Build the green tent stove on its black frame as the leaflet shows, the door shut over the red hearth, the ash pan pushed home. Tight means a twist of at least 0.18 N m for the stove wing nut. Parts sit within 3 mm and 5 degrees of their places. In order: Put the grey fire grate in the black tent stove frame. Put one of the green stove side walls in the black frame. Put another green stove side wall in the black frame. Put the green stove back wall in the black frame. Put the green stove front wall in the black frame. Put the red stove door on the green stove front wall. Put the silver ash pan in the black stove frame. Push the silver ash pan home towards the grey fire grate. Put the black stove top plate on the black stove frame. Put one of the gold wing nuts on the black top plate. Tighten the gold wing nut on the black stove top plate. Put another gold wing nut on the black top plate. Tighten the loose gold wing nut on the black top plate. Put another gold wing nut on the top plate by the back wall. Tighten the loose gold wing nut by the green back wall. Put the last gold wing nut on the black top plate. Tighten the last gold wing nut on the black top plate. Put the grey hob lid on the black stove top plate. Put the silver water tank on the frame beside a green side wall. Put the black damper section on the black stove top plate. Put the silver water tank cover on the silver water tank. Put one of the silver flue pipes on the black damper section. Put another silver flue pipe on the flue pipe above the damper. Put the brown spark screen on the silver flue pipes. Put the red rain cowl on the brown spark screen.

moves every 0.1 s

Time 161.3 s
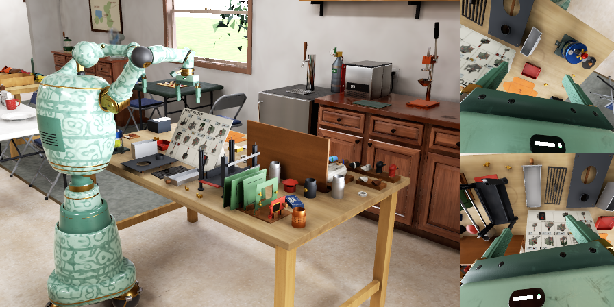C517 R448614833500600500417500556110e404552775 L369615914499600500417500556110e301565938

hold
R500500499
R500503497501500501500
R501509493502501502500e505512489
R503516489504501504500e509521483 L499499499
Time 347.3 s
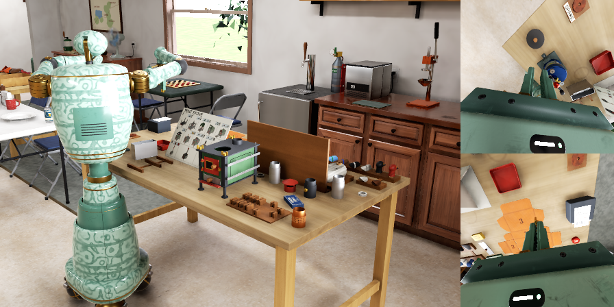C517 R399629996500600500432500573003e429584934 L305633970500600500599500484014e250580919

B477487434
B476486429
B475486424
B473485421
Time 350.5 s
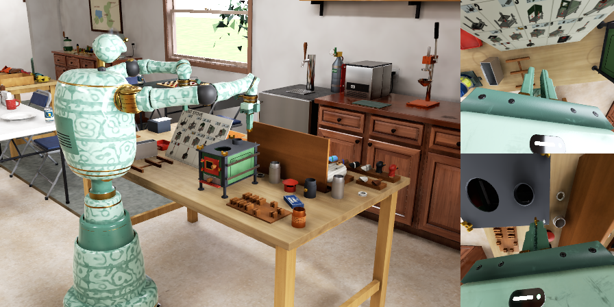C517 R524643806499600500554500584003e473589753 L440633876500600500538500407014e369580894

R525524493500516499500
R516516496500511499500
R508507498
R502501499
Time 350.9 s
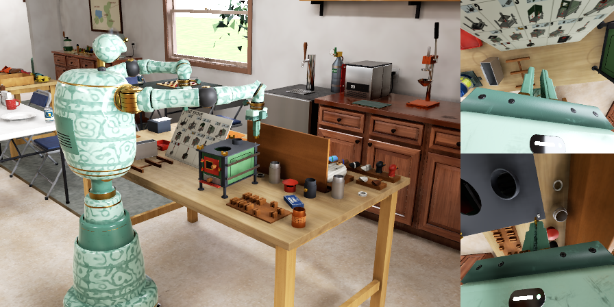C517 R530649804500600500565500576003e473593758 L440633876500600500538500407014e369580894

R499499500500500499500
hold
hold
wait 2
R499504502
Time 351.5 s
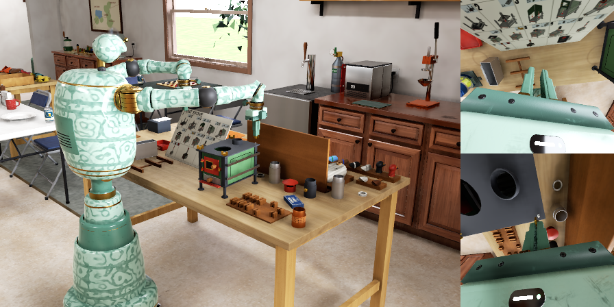C517 R530649805500600500565500576003e473592758 L440633876500600500538500407014e369580894

R499508503
R499510504500500501500
R499510504
R498509503
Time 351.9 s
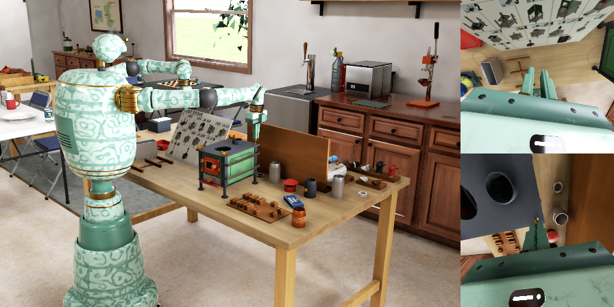C517 R529653806499600500565500576003e473594760 L440633876500600500538500407014e369580894

R499506501
R499505500
R500506499
hold
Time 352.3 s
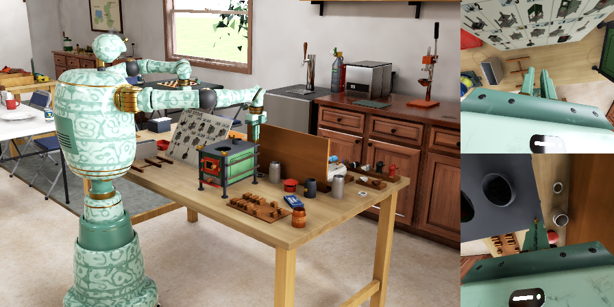C517 R529654807500600501565500576003e473595760 L440633876500600500538500407014e369580894

hold
hold
R500500499
R500493499
R500486500
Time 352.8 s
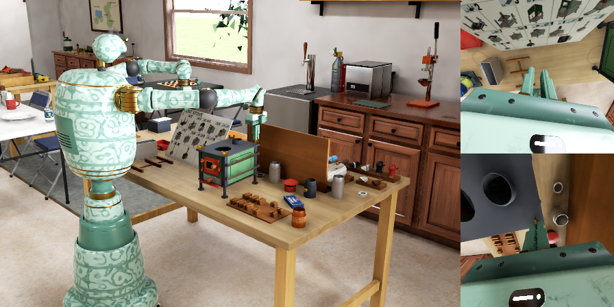C517 R530654806499600500565500576003e473595760 L440634876500600500538500407014e369580894

R498484500
R498489500
hold
hold
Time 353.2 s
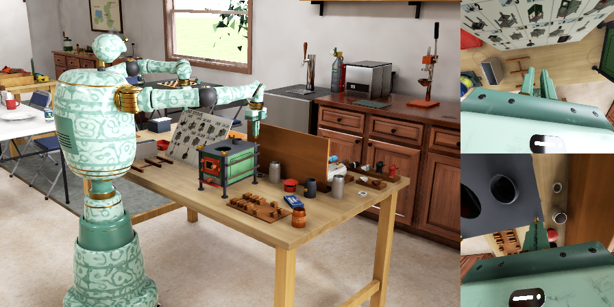C517 R529649807499600500565500576003e473593760 L440633876500600500538500407014e369580894

hold
hold
hold
hold
R500503500
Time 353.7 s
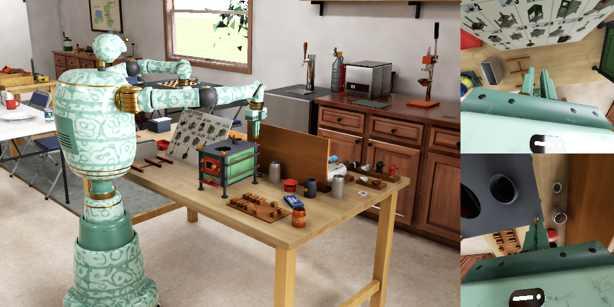C517 R529649807499600500565500576003e473593760 L440633876500600500538500407014e369580894

R499508500500500499500
R498510500
R498510499
R499508500
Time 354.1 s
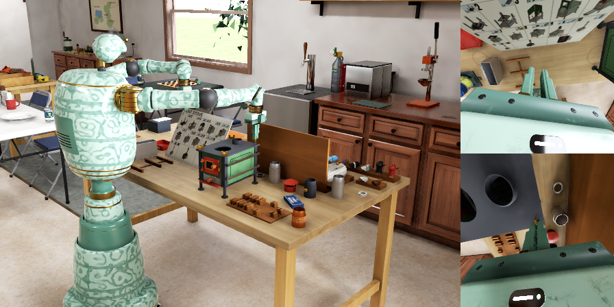C517 R529654807500600500565500576003e473595759 L440633876500600500538500407014e369580894

R500506500
R500505500
R499507500
hold
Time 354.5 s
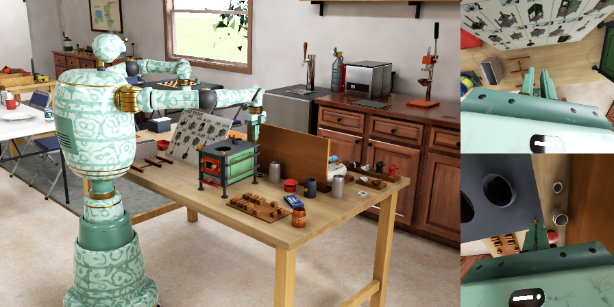C517 R529654807501600500565499576003e473595759 L439633876500600500538500407014e369580894

hold
hold
R500501499
R499495500
R499488500
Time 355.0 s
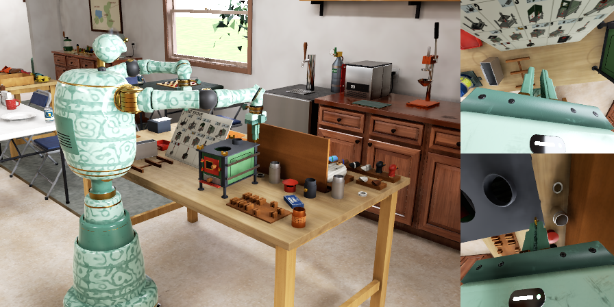C517 R529653807500600500565500576003e473595759 L440634876500600500538500407014e369580894

R499484500
R499488499
hold
R500499500
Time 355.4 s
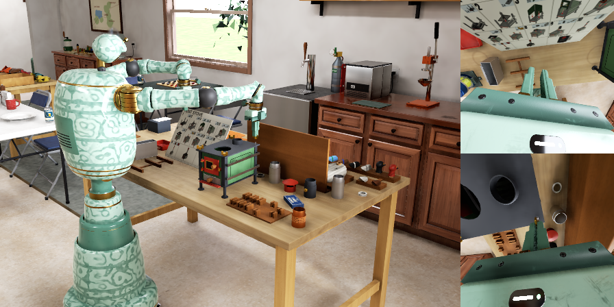C517 R529650807500600500565500576003e473593759 L440633876500600500538500407014e369580894

hold
hold
hold
hold
R499504500
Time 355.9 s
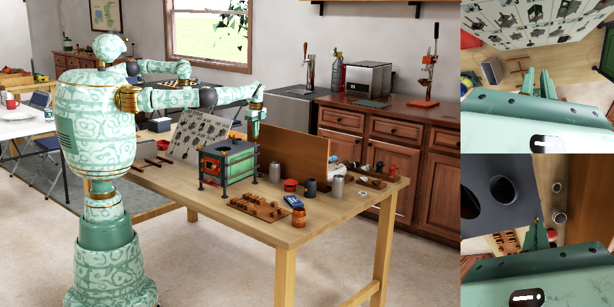C517 R529650807500600500565500576003e473593759 L440633876500600500538500407014e369580894

R499508500
R499510499
R499509500
R500507500
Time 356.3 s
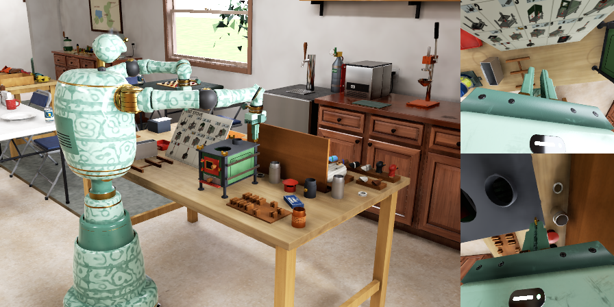C517 R529654807500600500565500576003e473595759 L440633876500600500538500407014e369580894

R500506500
R499506500
R499507500
R499508500
hold
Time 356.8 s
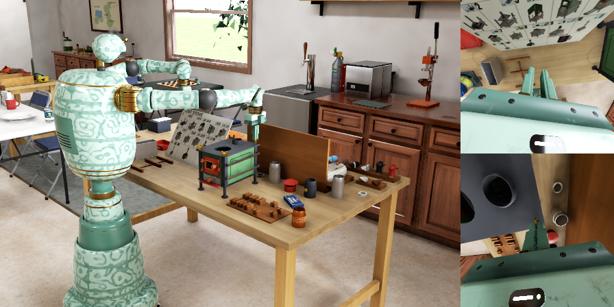C517 R529654807501600500565499576003e473596759 L439633876500600500538500407014e369580894

hold
R500504499
R500500499500500500500
R500499499
hold
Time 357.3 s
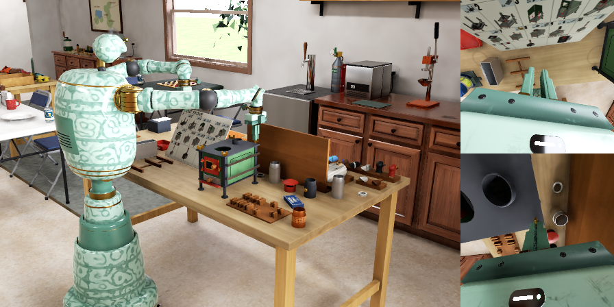C517 R529654807501600500565499576003e473596758 L440633876500600500538500407014e369580894

R499499499
hold
hold
R500498500
R501497499500500501500
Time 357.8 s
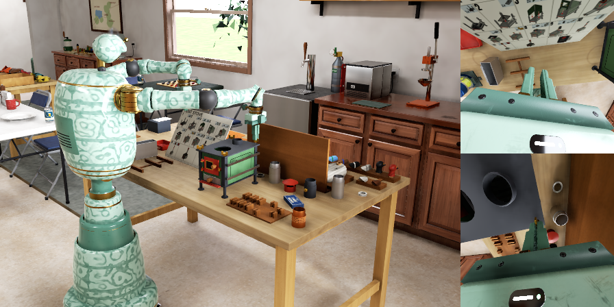C517 R529654806501600500565499576003e473595758 L440633876500600500538500407014e369580894

R501499499
R500503499
R499506499
R499506500
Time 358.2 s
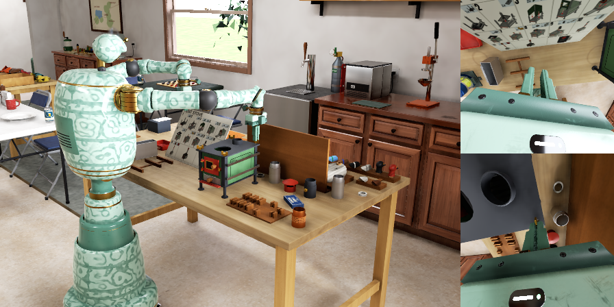C517 R529656806500600501565499576003e473596759 L440633876500600500538500407014e369580894

hold
hold
hold
R499501499500500500529
hold
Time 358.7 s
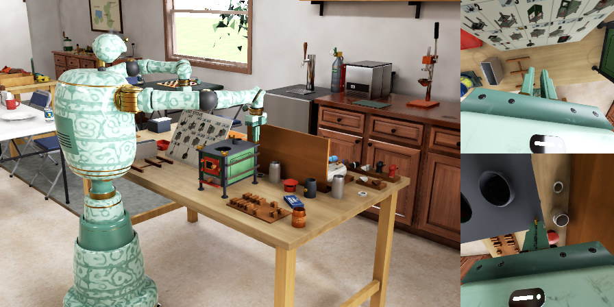C517 R529656806500600501565499576014e473596759 L440633876500600500538500407014e369580894

hold
hold
R498498499
R496497498500501500500
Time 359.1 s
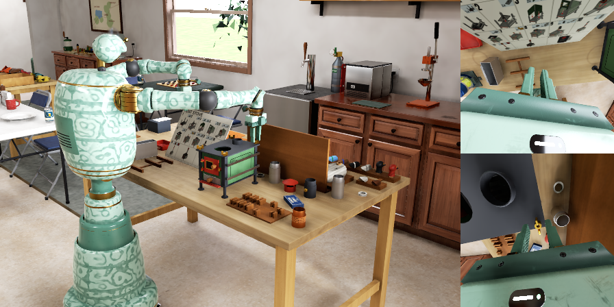C517 R529656806500600500565500576032e473596759 L440633876500600500538500407014e369580894

R499498493500500500500
R506499486500498500500
R505499481500497500500
R496500481500496500500e499496478
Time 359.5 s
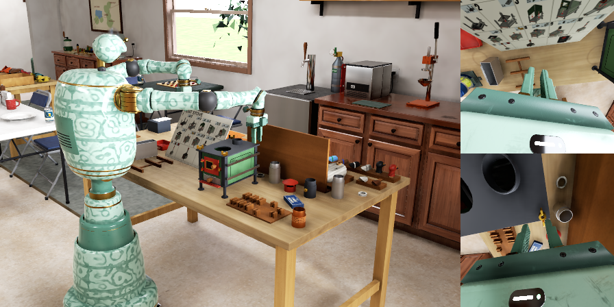C517 R530656801500600501563499578033e473596755 L440633876500600500538500407014e369580894

R486500486500496500500
R480499494499496500500
R479499506500496500500
R482499515500496501500
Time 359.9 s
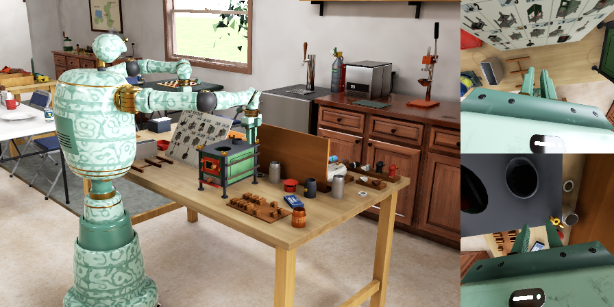C517 R523656799501600500558499581032e473595746 L440633876500600500538500407014e369580894

R490500519500496501500
R502499520500496500500
R512500514500496500500
R519499505501496500500
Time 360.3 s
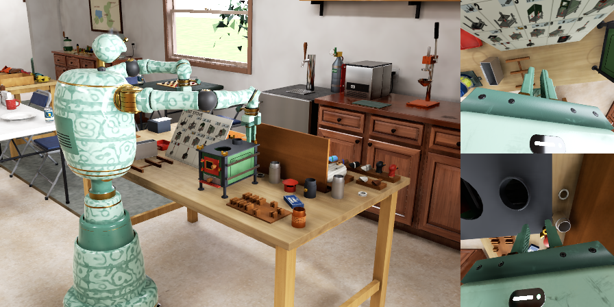C517 R525656806500600500553500585032e473595753 L440633876500600500538500407014e369580894

R521500494501496500500
R520500486500496500500
R512500481500496499500
R500500479500496499500
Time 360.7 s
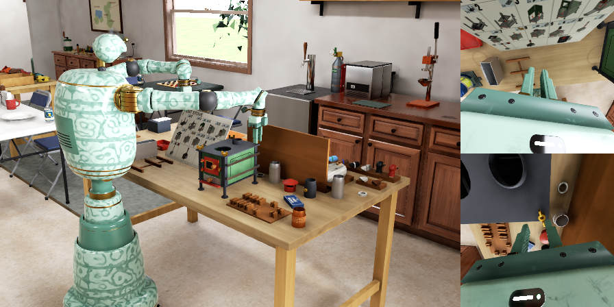C517 R531656801500600501548499588033e473597757 L440633876500600500538500407014e369580894

R489500483500496499500
R482499490499496500500
R479499501499496500500
R479499511500496500500
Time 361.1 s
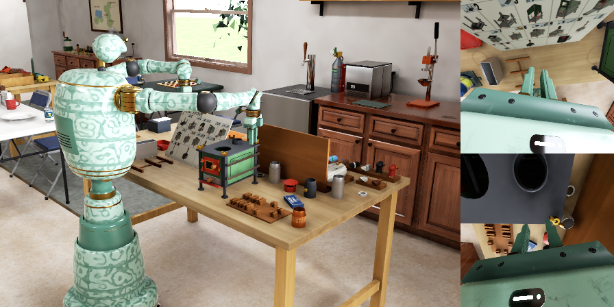C517 R524656798501600500543499590032e473596747 L440633876500600500538500407014e369580894

R486499517500496501500
R498499520500496501500
R510500517500496501500
R518500509500496500500
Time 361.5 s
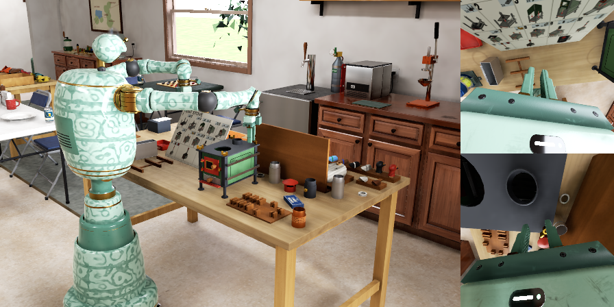C517 R525656805500600500538500593032e473596752 L440633876500600500538500407014e369580894

R521500499500496500500
R522500490501496499500
R515500483500496499500
R504500479500496499500
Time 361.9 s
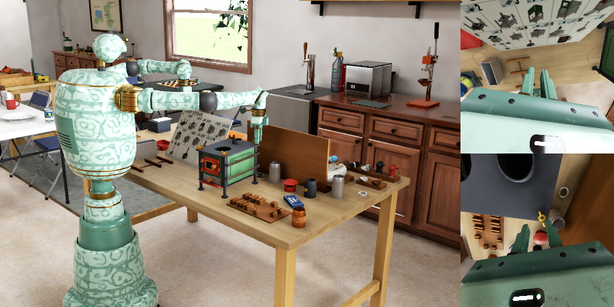C517 R532656801500600500532500595033e473598758 L440633876500600500538500407014e369580894

R492499482500496500500
R483499488500497500500
R478499498500496500500e498495477
R478500507500496500500
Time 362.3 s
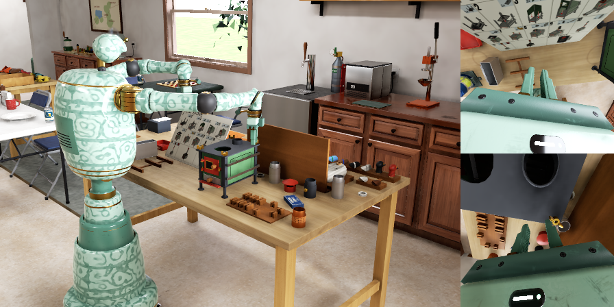C517 R526656798501600501527499596032e473597748 L440633876500600500538500407014e369580894

R484499514500496501500
R495499519500496501500
R507500518500496500500
R516500512500496500500
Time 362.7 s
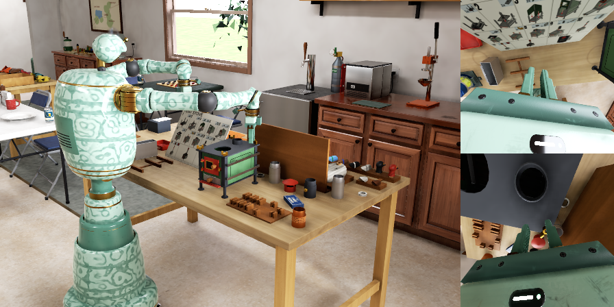C517 R525656804500600500521500598032e473596752 L440633876500600500538500407014e369580894

R521499503500496500500
R523499495500496500500
R518500487500496499500
R507500480500496499500
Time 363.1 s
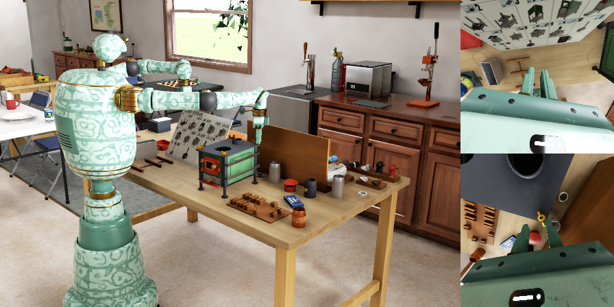C517 R533656802500600500515500599032e473598761 L440634876500600500538500407014e369580894

R495499480500496499500
R485499485500496500500
R479500494500496500500
R477500502500496500500
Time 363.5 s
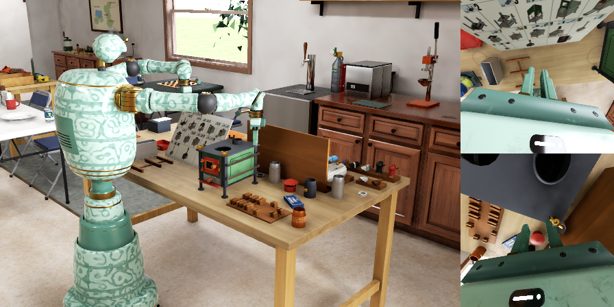C517 R527657797501600500510500600032e473597749 L440633876500600500538500407014e369580894

R481499511500496500500
R492499519500496501500
R504499520500496501500
R514500515500496500500
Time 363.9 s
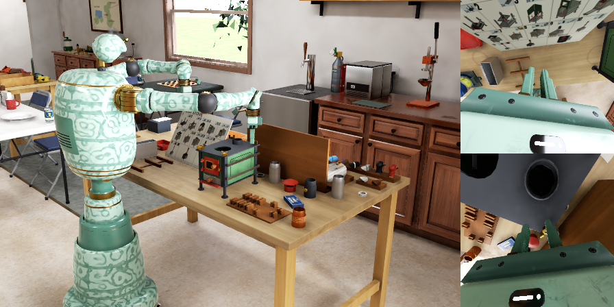C517 R526657804500600500504500600032e473598752 L440633876500600500538500407014e369580894

R515500508500497500500
R509499502
hold
hold
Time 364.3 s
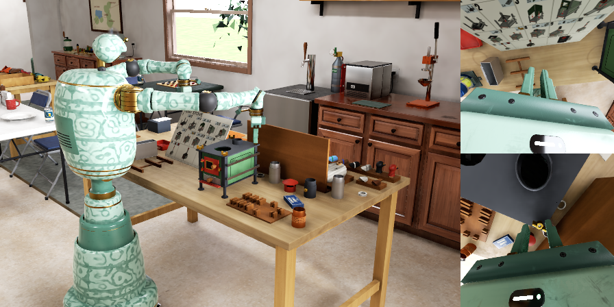C517 R529657805500600500502500600032e473598758 L440633876500600500538500407014e369580894

hold
R500499502500500500468
R500499504
R500499502
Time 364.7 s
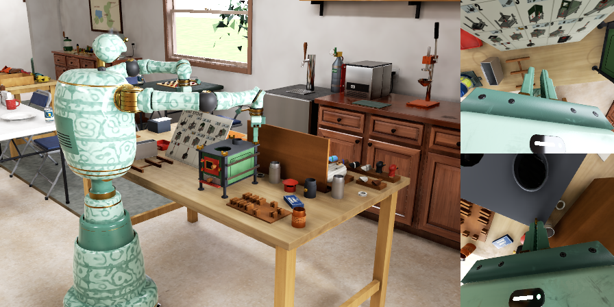C517 R529656806500600500502500600003e473598759 L440633876500600500538500407014e369580894

R500500501500503499500
R500500500500518499500
R500500500500534500500
R500500500500542500500
